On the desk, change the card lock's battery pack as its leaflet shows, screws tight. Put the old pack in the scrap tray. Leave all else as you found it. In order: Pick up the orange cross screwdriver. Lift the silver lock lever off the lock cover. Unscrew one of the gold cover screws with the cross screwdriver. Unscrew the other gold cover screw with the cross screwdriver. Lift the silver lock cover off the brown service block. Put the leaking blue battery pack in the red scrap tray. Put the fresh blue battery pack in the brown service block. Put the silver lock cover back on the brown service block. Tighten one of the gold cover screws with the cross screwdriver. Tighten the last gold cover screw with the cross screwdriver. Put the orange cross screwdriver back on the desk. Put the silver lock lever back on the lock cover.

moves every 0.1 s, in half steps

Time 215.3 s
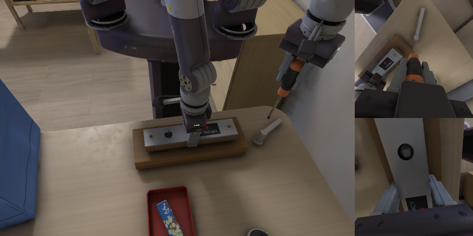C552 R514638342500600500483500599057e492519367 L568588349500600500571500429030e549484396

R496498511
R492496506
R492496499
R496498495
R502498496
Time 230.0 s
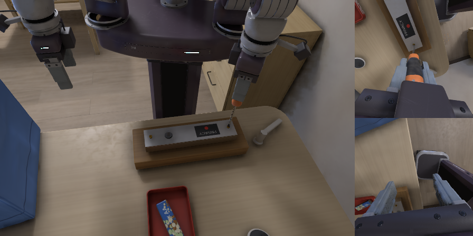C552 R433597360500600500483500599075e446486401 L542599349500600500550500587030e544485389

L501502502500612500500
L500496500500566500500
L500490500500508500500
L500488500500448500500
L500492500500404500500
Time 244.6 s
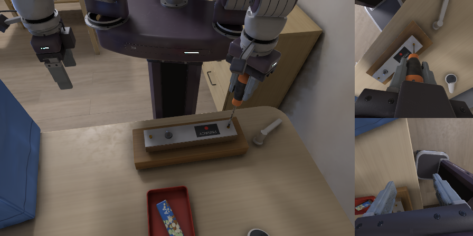C552 R433597360500600500483500599075e446486401 L542598348501600500572500431030e544485390

hold
hold
L501502502
L503504500
L501508502
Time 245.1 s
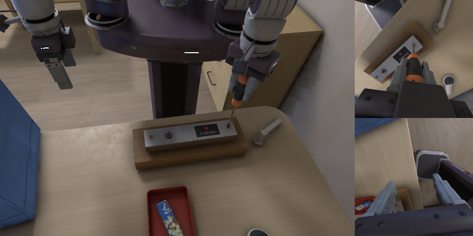C552 R433597360500600500483500599075e446486401 L542598348500600501573500432030e544486389

L500508503
L501506504
hold
L501506502
hold
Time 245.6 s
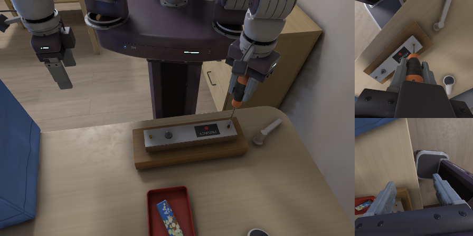C552 R433597360500600500483500599075e446486401 L542599349500600500573500432030e544486389

L501506502500508500500
L501506502500548500500
L501506502500594500500
L501506502500616500500
L501506502502620499500
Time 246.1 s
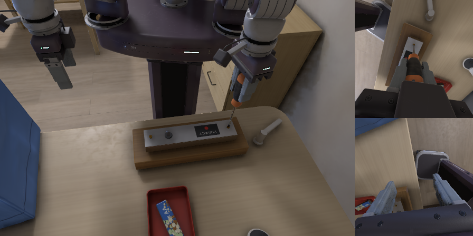C552 R433597360500600500483500599075e446486401 L542599349500600499525499403030e544486389

L501506502503620500500
L501506502503622500500
L501506502502622499500
L501506502502622499500
L502506503502620499500
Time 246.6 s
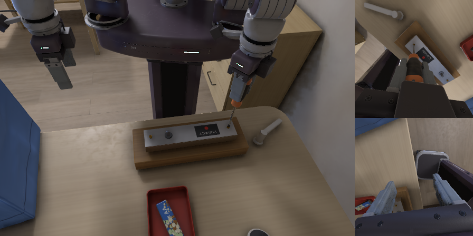C552 R433597360500600500483500599075e446486401 L542599348500600499424500435030e544486389

L502506503500620500500
L502506503502620499500
L501506502502620499500
L503506500502622499500
L503506500502622499500
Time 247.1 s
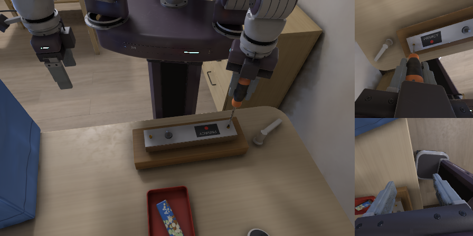C552 R433597360500600500483500599075e446486401 L542599348499600500408499540030e544486389

L501506502499620498500
L502506503499620498500
L503506500500622500500
L503506500500622500500
L503506500499620498500
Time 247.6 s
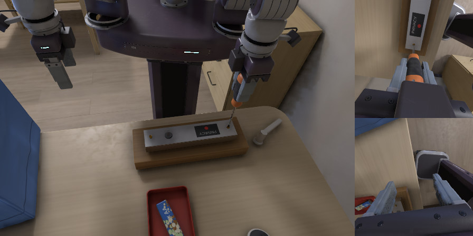C552 R433597360500600500483500599075e446486401 L542599349499600500496500600030e544486389

L501506502499620498500
L501506502500620500500
L503506500500612500500
L502498499500566500500
L502492499500510500500
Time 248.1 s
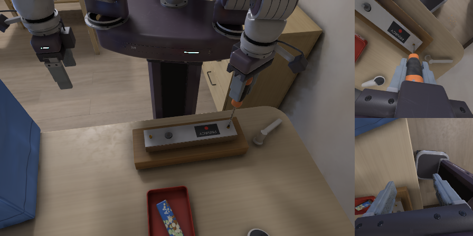C552 R433597360500600500483500599075e446486401 L542599349500600501579500562030e544486389

L500490500499450498500
L500492500499404498500
L500496500500386500500
L500498500500382500500
L500500500500382500500
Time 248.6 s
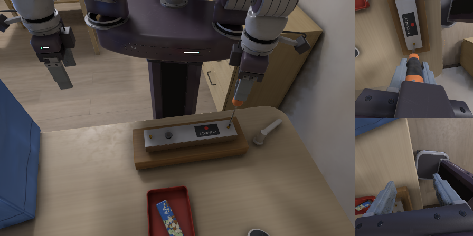C552 R433597360500600500483500599075e446486401 L542598348500600500510500599030e544485390

L501500502500382500500
L500500503500382500500
L498498501500382500500
L500498500500382500500
L500500500500382500500
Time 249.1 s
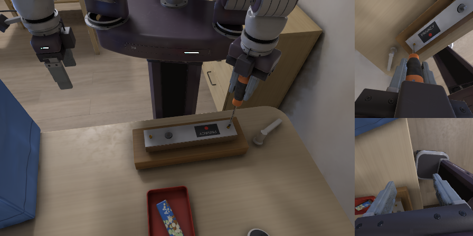C552 R433597360500600500483500599075e447486401 L542598348500600500416500554030e544485390

L501500502500382500500
L501498502500382500500
L500498500500382500500
L500498500500382500500
L500500503500382500500
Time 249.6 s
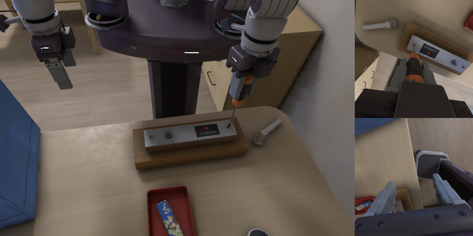C552 R433597360500600500483500599075e446486401 L542598348500600500414500449030e544485390

L500500503499380498500
L500498500499380498500
L500498500500382500500
L501500502498382501500
L501500502499382498500
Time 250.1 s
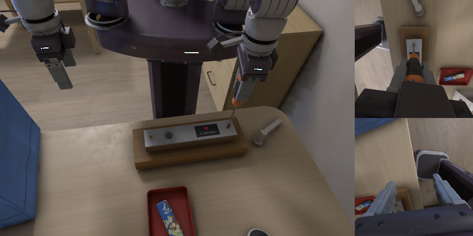C552 R433597360500600500483500599075e446486401 L542598348500600500507500400030e544485390

L498498501499382498500
L498498501500390500500
L501498502500430500500
hold
hold
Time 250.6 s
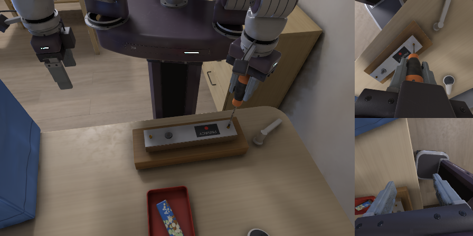C552 R433597360500600500483500599075e446486401 L542598348500600500573500432030e544485390

L498500501500500500500
hold
hold
L501500502
L501502502
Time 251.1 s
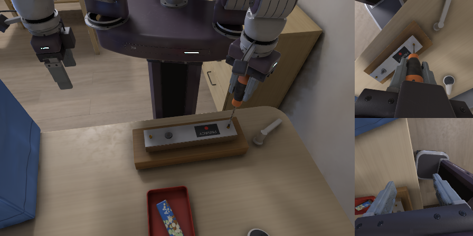C552 R433597360500600500483500599075e446486401 L542598348500600500573500432030e544485389

L501506502
L501508502
hold
hold
hold
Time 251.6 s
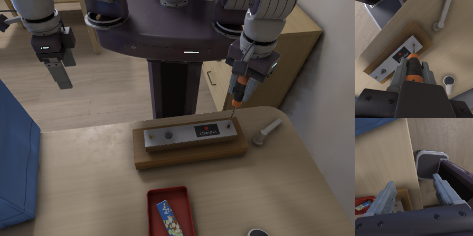C552 R433597360500600500483500599075e446486401 L542599348500600500573500432030e544486389

L501506502500548500500
L501506502500596500500
L501504502500616500500
L501504502502618499500
L501504502502618499500
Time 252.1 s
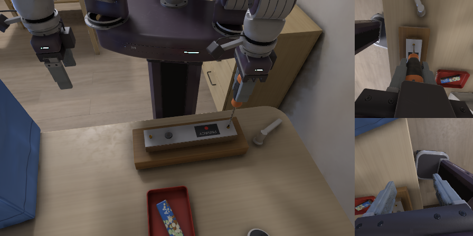C552 R433597360500600500483500599075e446486401 L542599348500600499493499400030e544486389

L502504503502616499500
L502504503502616499500
L502504503502618499500
L503504500502620499500
L503504500502618499500
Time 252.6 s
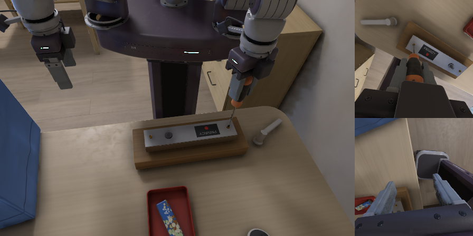C552 R433597360500600500483500599075e446486401 L542599348499600499408499460030e544486389

L503504500502616499500
L502504503500618497500
L502504503500620497500
L504504502500620497500
L503504500502620499500
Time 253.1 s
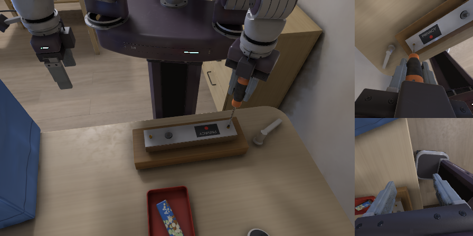C552 R433597360500600500483500599075e446486401 L542599349499600500422500562030e544486389

L503504500500616500500
L501504502500588500500
L501504502499560498500
L501504502500548500500
L500498500500486500500
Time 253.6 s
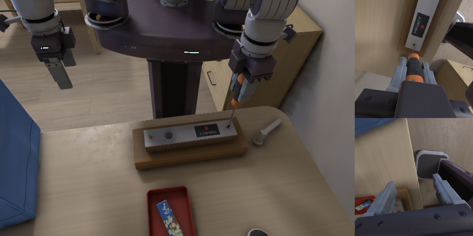C552 R433597360500600500483500599075e446486401 L542599349499600500469500595030e544486389

hold
hold
hold
hold
L500494500
L500490500
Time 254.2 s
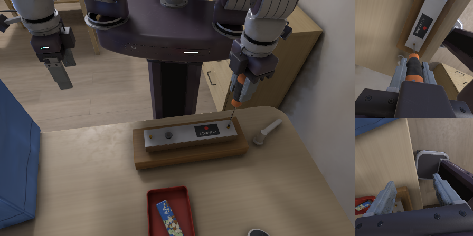C552 R433597360500600500483500599075e446486401 L542598348499600500458500591030e544485389

L501490502
L501496502
hold
hold
L500490500
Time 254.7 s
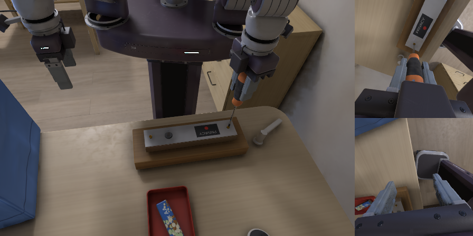C552 R433597360500600500483500599075e446486401 L542598348499600500458500591030e544485390

L497480500
L489472499500490500500
Re500502500 L479466496500476500500e495486514
L464468493500452500500e495488509
L447474490500430500500e491494502
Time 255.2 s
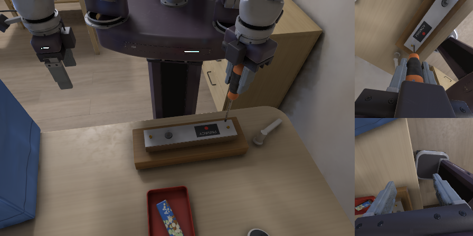C552 R433597360500600500483500599075e447486401 L536590347500600500435501576030e543483394

L436480489500414500500e488500497
L429486490500404503500e484502489
L426488489500398503500e483502485
L426488489500398503500e479504483
L427488491500398503500e478504482
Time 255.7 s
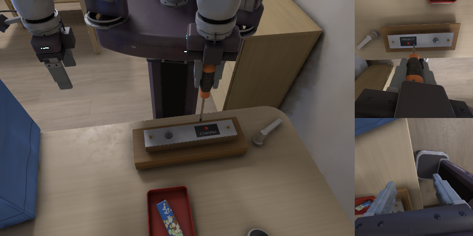C552 R433597360500600500483500599075e447486401 L517586344501600500400501497030e539483391

L426488489498398501500e475504481
L426488489498398501500e472506481
L427490491500400503500e471506479
L429492490500398503500
L430498491498398501500
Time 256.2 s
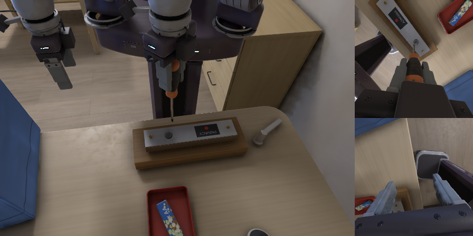C552 R433597360500600500483500599075e446486401 L497584341501600500445501417030e531484386

L435512495498400501500
L443526499498406501500
L456536499498422501500
L470538500498442501500
L483528501498466501500
